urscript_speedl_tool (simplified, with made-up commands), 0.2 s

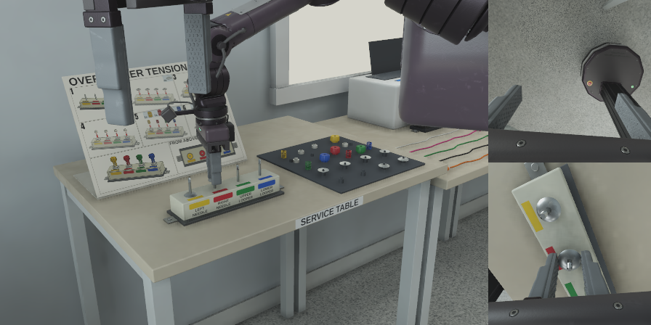R -75 385 975, 0 100 0, -28 0 96, 26. L -72 87 421, 0 100 0, 44 0 90, 110. Base. Camera 1308, -1 34 94, 100 3 0

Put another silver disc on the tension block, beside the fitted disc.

right: speedl(in_tool([-0.001, -0.001, 0.025, 0.00, 0.00, 0.00]), a=5)
right: rq_move(254)
left: speedl(in_tool([0.000, 0.000, 0.000, 0.00, 0.00, 0.00]), a=5)
left: rq_move(0)
set_base([0.000, 0.000, 0.00])
